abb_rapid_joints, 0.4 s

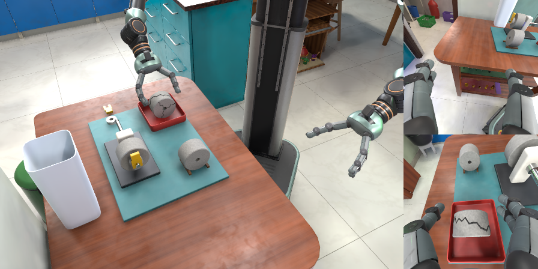R joints -35 54 113 94 -33 29, 379 -275 114, 48 62 -62, 76 -65 -6, 98, tips 0 -58 146, 12 57 147, -12 57 147. L joints -27 40 106 99 -29 20, 447 274 120, 70 -56 -44, -61 -79 4, 126, tips 0 75 145, 12 -74 147, -12 -74 147. Torso joints 768. Base. Camera 1097 188 731, -66 -29 -69, -38 92 -3
T_ROB_R: MoveAbsJ [-35.3,54.3,113.4,94.0,-33.1,29.1], vmax, fine, tool0;
T_ROB_R: g_MoveTo 98.4;
T_ROB_R: Set_thumb [0.0,-58.4,145.5];
T_ROB_R: Set_index [11.5,57.2,146.6];
T_ROB_R: Set_middle [-11.5,57.2,146.7];
T_ROB_L: MoveAbsJ [-27.1,39.7,105.9,98.5,-28.7,20.3], vmax, fine, tool0;
T_ROB_L: g_MoveTo 126.1;
T_ROB_L: Set_thumb [0.0,75.2,145.4];
T_ROB_L: Set_index [11.5,-74.1,146.5];
T_ROB_L: Set_middle [-11.5,-74.1,146.5];
Set_torso [768.1];
Set_base [0.0,0.0,0.0];

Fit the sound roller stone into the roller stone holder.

T_ROB_R: MoveAbsJ [-17.5,29.6,109.1,72.0,-54.2,37.8], vmax, fine, tool0;
T_ROB_R: g_MoveTo 98.9;
T_ROB_R: Set_thumb [0.0,-59.1,145.5];
T_ROB_R: Set_index [11.5,57.5,146.5];
T_ROB_R: Set_middle [-11.5,57.9,146.7];
T_ROB_L: MoveAbsJ [-27.1,39.7,105.9,98.5,-28.7,20.4], vmax, fine, tool0;
Set_base [0.0,0.1,0.0];
